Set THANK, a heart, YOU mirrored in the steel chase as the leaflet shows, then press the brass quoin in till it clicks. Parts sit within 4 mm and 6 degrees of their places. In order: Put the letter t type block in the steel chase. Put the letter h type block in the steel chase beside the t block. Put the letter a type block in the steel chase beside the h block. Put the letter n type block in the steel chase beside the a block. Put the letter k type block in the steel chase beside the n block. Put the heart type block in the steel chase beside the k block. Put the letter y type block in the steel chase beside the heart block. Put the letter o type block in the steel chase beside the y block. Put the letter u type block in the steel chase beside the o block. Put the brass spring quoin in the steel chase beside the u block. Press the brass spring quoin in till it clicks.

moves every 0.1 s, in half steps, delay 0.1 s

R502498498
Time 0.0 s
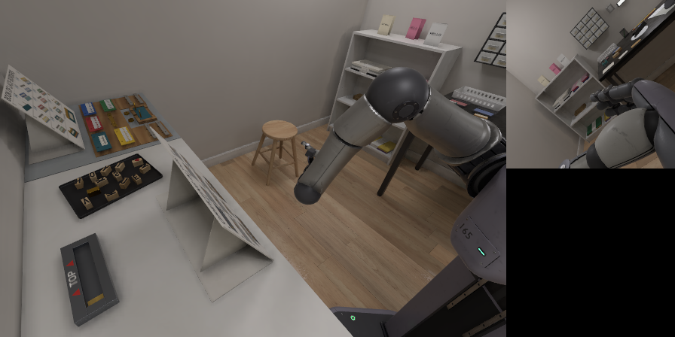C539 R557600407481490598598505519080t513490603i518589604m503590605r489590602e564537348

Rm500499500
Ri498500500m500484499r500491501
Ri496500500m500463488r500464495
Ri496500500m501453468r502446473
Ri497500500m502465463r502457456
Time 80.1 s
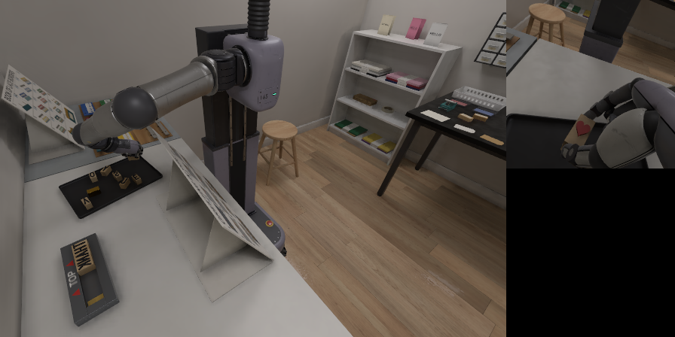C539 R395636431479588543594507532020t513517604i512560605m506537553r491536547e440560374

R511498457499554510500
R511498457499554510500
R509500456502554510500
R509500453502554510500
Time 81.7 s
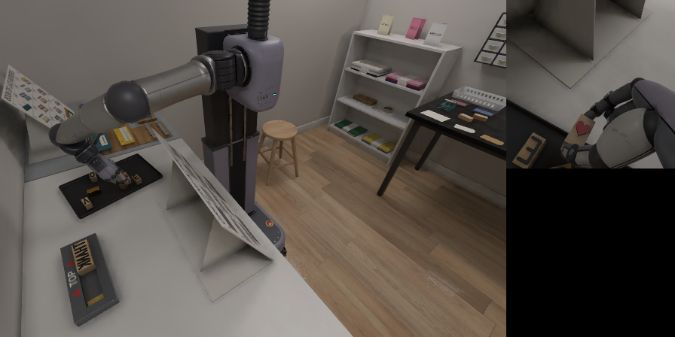C539 R401636399519587546567522429020t513517605i512560605m506537553r491536547e436558377

R508500429499554504500
R508500426497554503500
R506498425497554503500
R508498424499554501500
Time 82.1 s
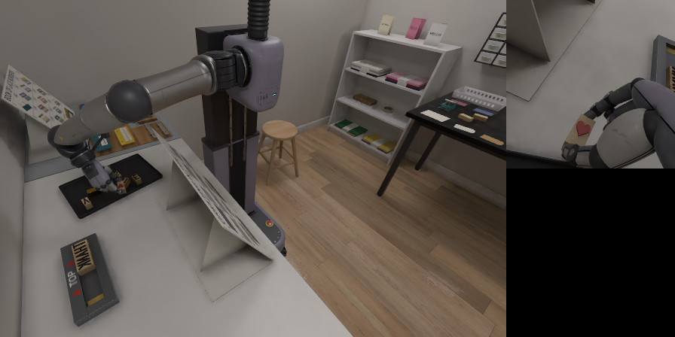C539 R402636388530587539544523413019t512517604i512560605m506537553r491536547e437557375

R506498422499554501500
R506498422497556500500
R506498419497556500500
R506498419496554499500e518482490
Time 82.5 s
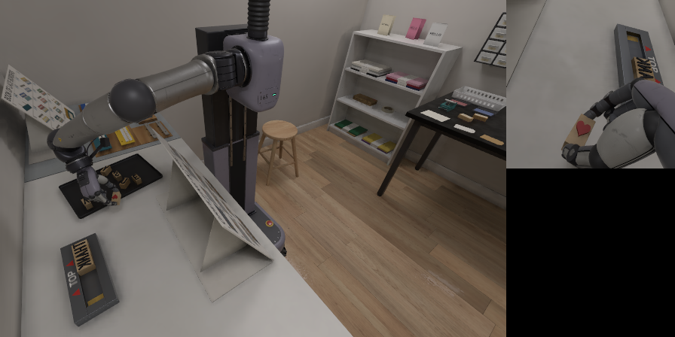C539 R403636376539588528518523404019t512517604i512560605m506537553r491536547e440556373

R508498418496554499500e520482488
R508498418494554500500e524480487
R506498416494554500500e527478487
R508498415494554500500e528484486
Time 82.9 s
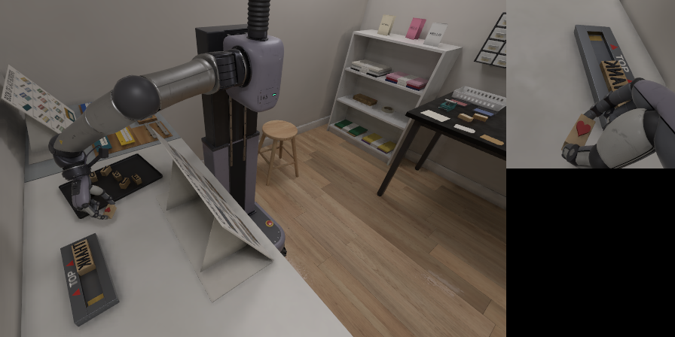C539 R403636363546588514490521403019t512517604i512560605m506537553r491536547e444553371

R508498415493554499500e530480487
R508498415493554499500
R508498415493554499500
R506498414494554500500
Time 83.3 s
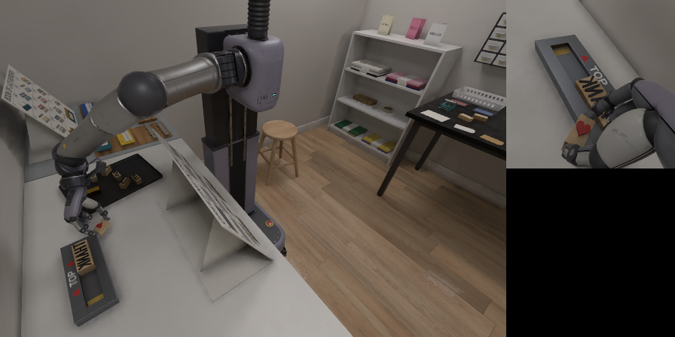C539 R404636349548588498463518409019t512517604i512560605m506537553r491536547e448550369

R508500412493554501500
R509504414493554501500
R509508416494552503500
R509508422494550503500
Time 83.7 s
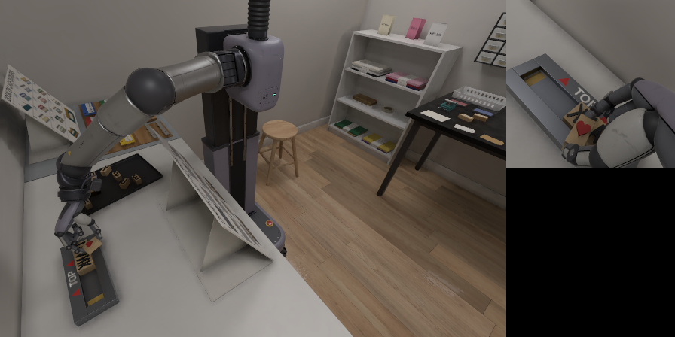C539 R405636335545587482439516422019t512517604i512560605m506537553r491536547e453548367

R508508435496542504500
R507506450497532503500
R505512469497520503500
R501518484
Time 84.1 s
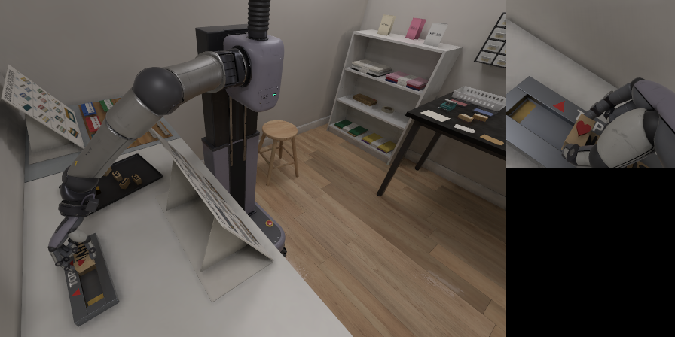C539 R406638325539588472424513436019t512517604i512560605m506537553r491536547e458547366

R500516494
hold
hold
hold
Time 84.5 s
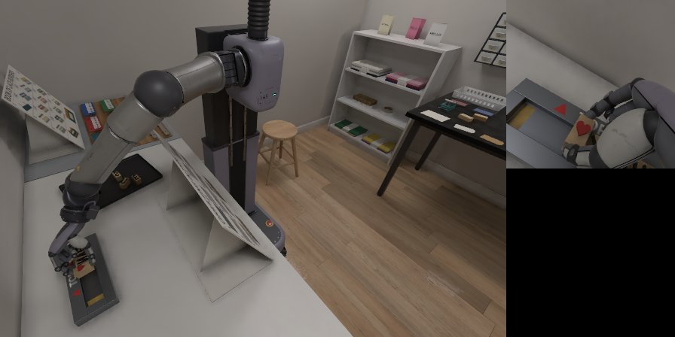C539 R405640323538588470422513439019t512517604i512560605m506537553r491536547e458548366

hold
R503502503
R503506503500500497500
R503510503
R501514501
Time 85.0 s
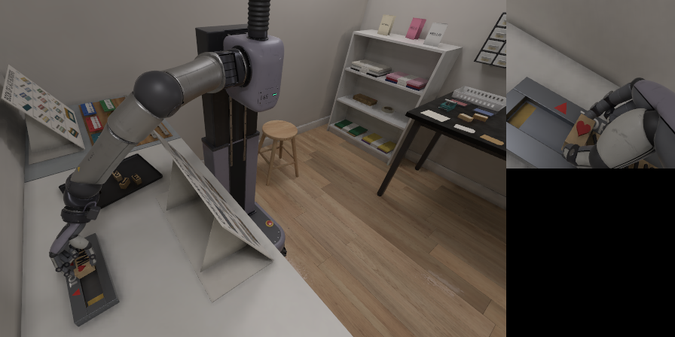C539 R406641323538587470422513439019t512517604i512560605m506537553r491536547e457549366

R501514501
R500514500499500501500
R500512500496500504500
R501512504492500511500
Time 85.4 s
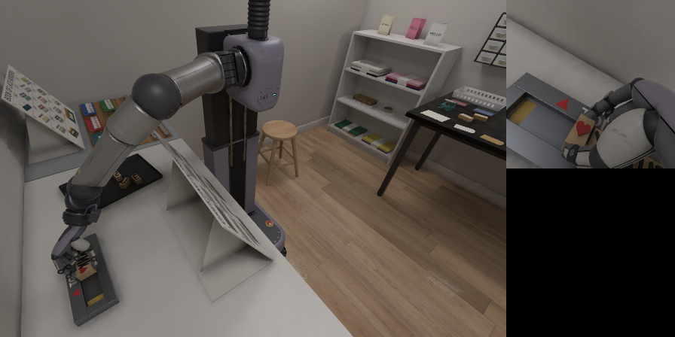C539 R406643323538587470422513439019t512517604i512560605m506537553r491536547e456550366

R504512507489500514500
R504510510487500516500
R503508508490500513500
hold
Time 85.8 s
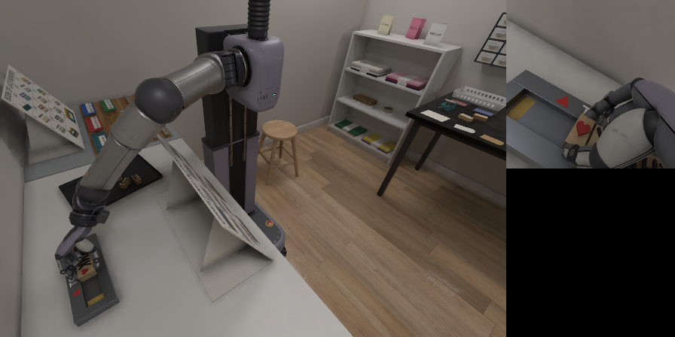C539 R406645324533588465422505438019t512517604i512560605m506537553r491536547e457552366

R500502506
hold
hold
hold
R500502503t501510498i501491498
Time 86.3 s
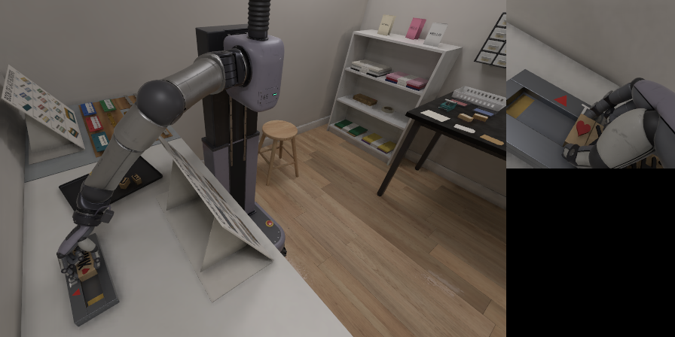C539 R406646324530588463422501438019t512517604i512560605m506537553r491536547e458553365

Rt500503500i500497500
Rt500499500i500501500
R500496503t500498500i500502500
R500488503t500497500i500503500
R501474501t500496500i500504500
R500456503500502500500t500496500i500505500m500499504r500499504
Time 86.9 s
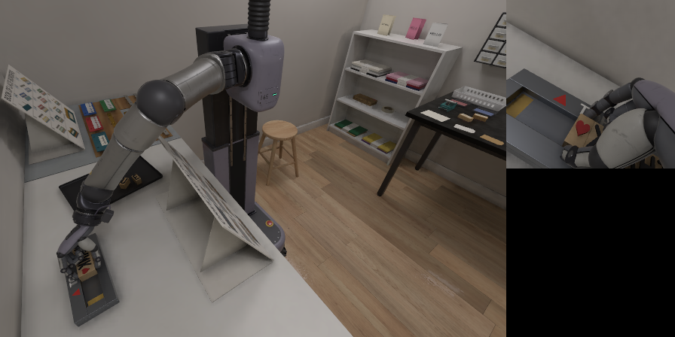C539 R405646325530588463421501438023t513514604i513563605m506537553r491536547e458553365

R496444507499506499500m500498506r500498505
R483450520497514500500m500499507r500498505
R471464533496524499500m500500505r500499504
R457480547494536500500m500501504r500500503
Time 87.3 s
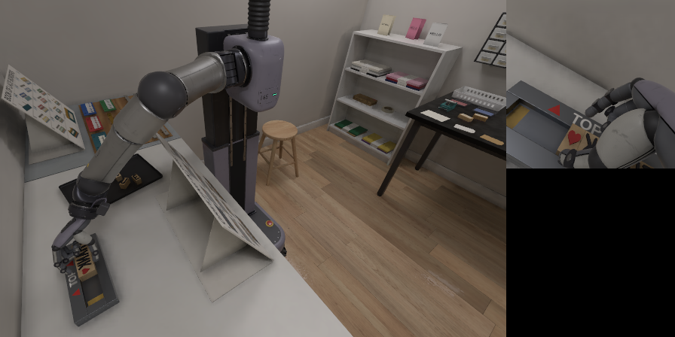C539 R405639325530588462420501440028t512511604i513567605m506536558r491534552e460548365

R448490559493544501500
R443494564493550501500r500500502e493504501
R441496569492552503500r500500501e493506501
R441498569492552503500e494512500
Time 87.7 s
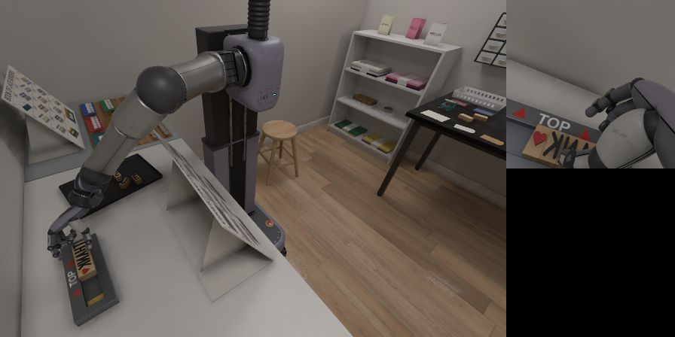C539 R397637333521586454409500457029t512511604i513568605m506537562r491534555e459546365

R443498570492552503500
R446498570493552501500
R448498570494552503500
R450498571494552503500
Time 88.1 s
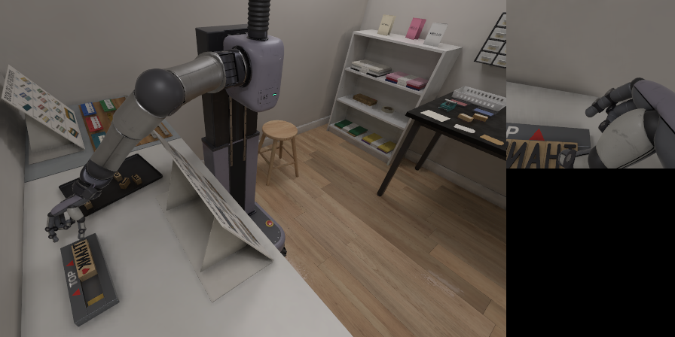C539 R388636343507585447401497484029t512511604i513568605m506537562r491534555e458548366

R453498571496554504500
R456498571497554503500
R458498571497554503500
R461498574499554501500
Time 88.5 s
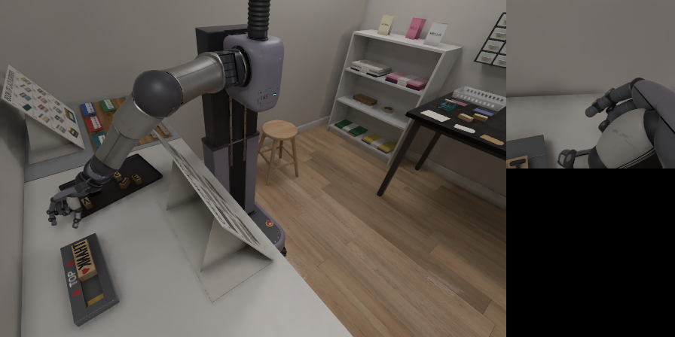C539 R379636353490583445401496511029t512511604i513568605m506537562r491534555e457548366

R465498575499552501500
R470498577500552500500
R473498577501552499500
R477498578501554499500
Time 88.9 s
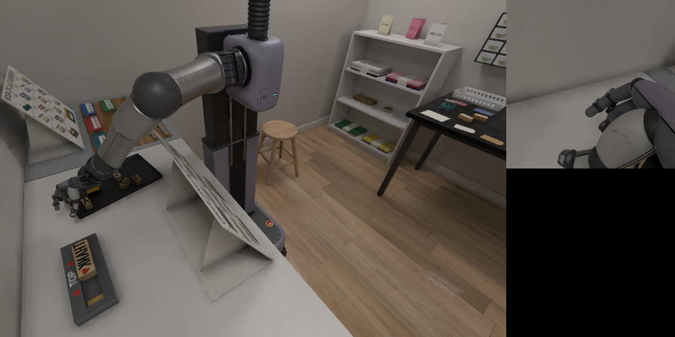C539 R373636364475583449408496538029t512511604i513568605m506537562r491534555e456549366

R481498579501554496500
R487498579501554496500
R491498581501554496500
R494498581501552496500
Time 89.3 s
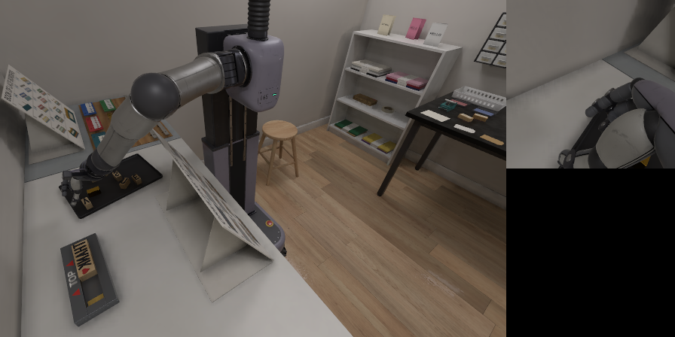C539 R369636377464583459422497562029t512511604i513568605m506537562r491534555e455550366

R498498582501552496500
R501498582501552496500
R507498582501554496500
R509498582501554496500
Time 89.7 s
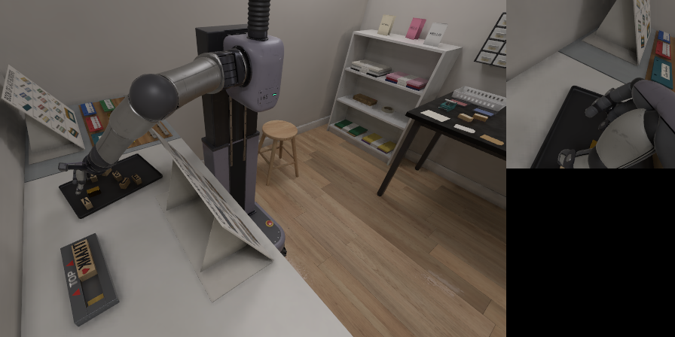C539 R368636389456585470442498581029t512511604i513568605m506537562r491534555e454551367

R514498583501554496500
R515498585501552496500
R516500586501552496500
R519504586500552494500e472508512
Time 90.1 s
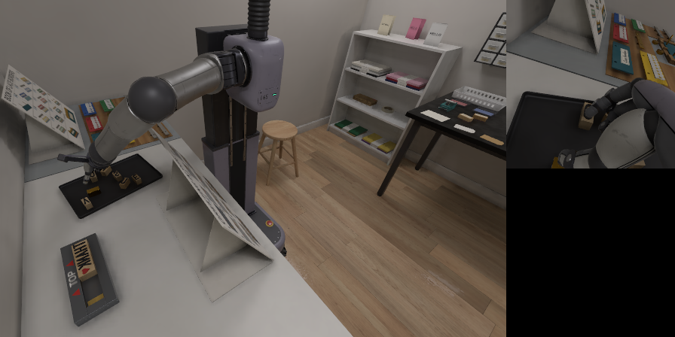C539 R369636402451586484466499594029t512511604i513568605m506537562r491534555e453552367

R521510585500552494500e466506515
R521512579500550494500e461508517
R519512572500544494500e463510517
R516510558499534496500
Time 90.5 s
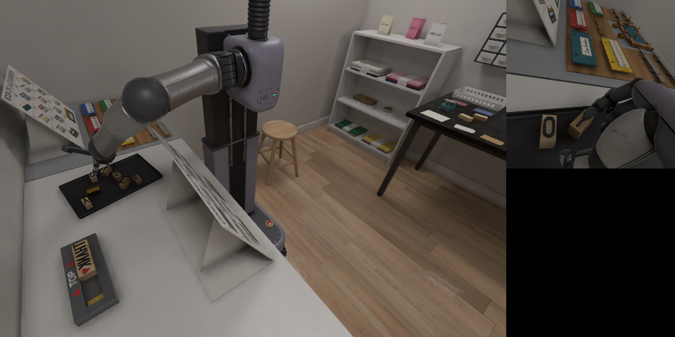C539 R372638415451587497493499600029t512511604i513568605m506537562r491534555e449553369

R513508544499526496500
R510504527
hold
hold
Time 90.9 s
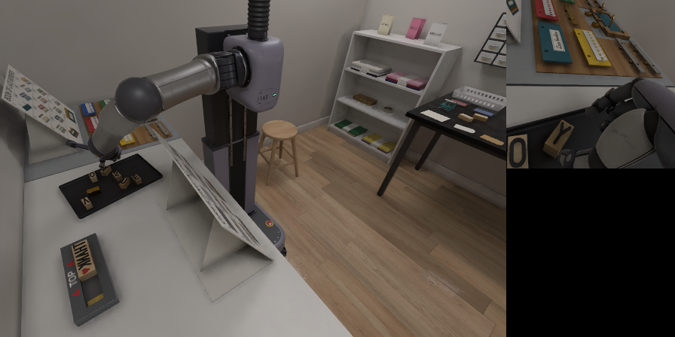C539 R374639423453588504509500600029t512511604i513568605m506537562r491534555e445554371

hold
hold
hold
R487512502
R476526502
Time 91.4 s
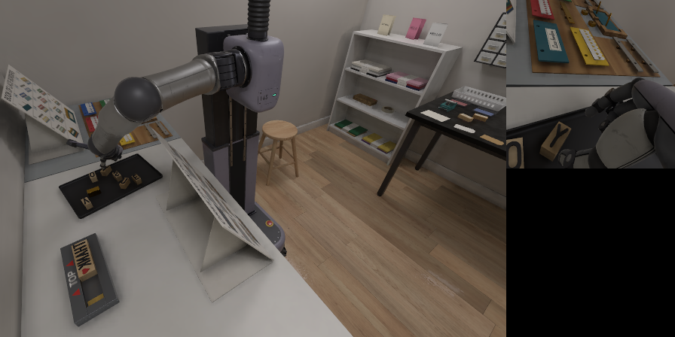C539 R374639424454588505510500599029t512511604i513568605m506537562r491534555e444554371

R470538502
R475540500
R484534502
R494524500t500505500i500496500
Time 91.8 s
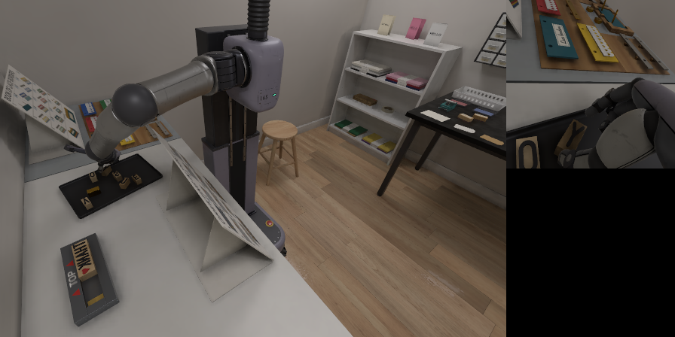C539 R370645424454589505510500600029t512511604i513568605m506537562r491534555e441558373

R500516500t500512500i500489500
Rt500505500i500496500
Ri500498500
R501502501t500503499i500496499
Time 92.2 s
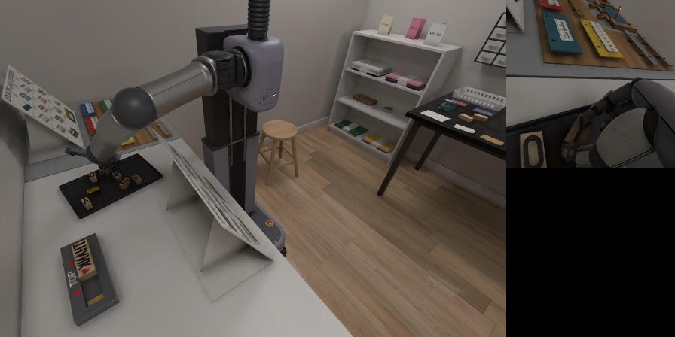C539 R369648424454588505510500599021t513516605i512563605m506537562r491534555e439561374

Rt501508498i501491498m500500498r500500498
Rt501513497i502487497m500500497
Rt501512498r500500497
Rm500500497
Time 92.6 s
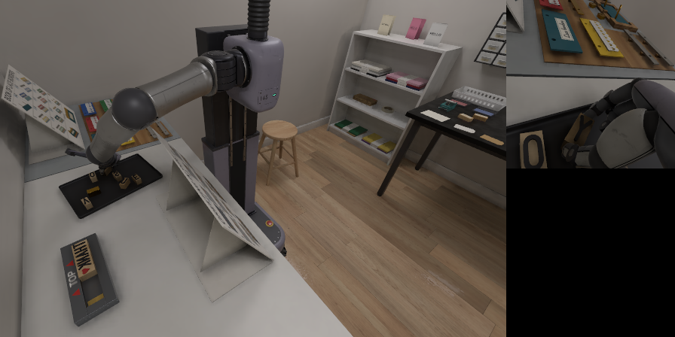C539 R369648424454588505510500599019t513517604i513561605m506537560r491534554e439561374

R503496500i501488498r500500498
R503482500m500500497r500500498
R501466499t501512498r500500498
R503448497500498500500
